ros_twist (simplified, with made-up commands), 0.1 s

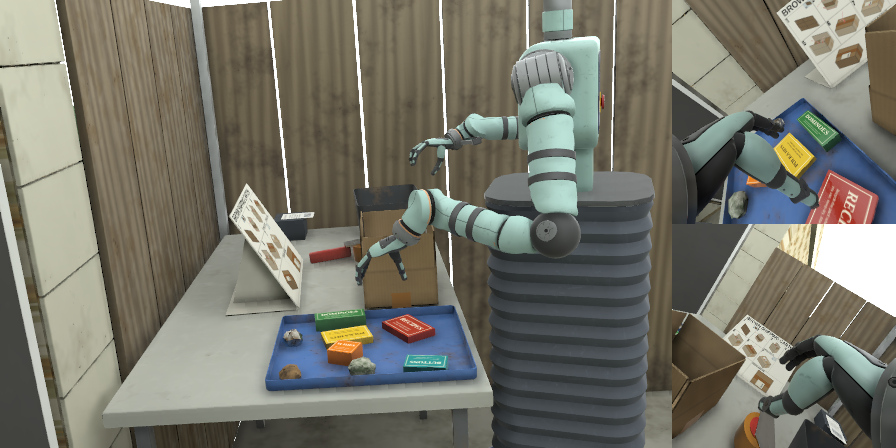R 388 -288 288, 34 47 -82, 77 36 53, 52, tips 13 7 104, 18 71 105, 3 72 105. L 356 265 139, 11 -17 -98, -93 -37 -3, 81, tips 13 10 103, 18 -89 104, 3 -90 106. Base. Camera -116 1678 660, 36 -90 -25, -93 -35 -8

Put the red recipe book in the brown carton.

right_twist: {linear: {x: 0.000, y: 0.000, z: 0.000}, angular: {x: 0.00, y: 0.00, z: 0.00}}
right_gripper: {position: 0.051}
right_thumb: {thumb_x: 0.000, thumb_y: 0.000, thumb_z: 0.000}
right_index: {index_x: 0.000, index_y: 0.000, index_z: 0.000}
right_middle: {middle_x: 0.000, middle_y: 0.000, middle_z: 0.000}
left_twist: {linear: {x: -0.093, y: -0.027, z: -0.126}, angular: {x: 0.29, y: 0.25, z: 0.91}}
left_gripper: {position: 0.081}
left_thumb: {thumb_x: 0.000, thumb_y: 0.000, thumb_z: 0.000}
left_index: {index_x: 0.000, index_y: 0.000, index_z: 0.000}
left_middle: {middle_x: 0.000, middle_y: 0.000, middle_z: 0.000}
cmd_vel: {linear: {x: 0.000, y: 0.000}, angular: {z: 0.00}}
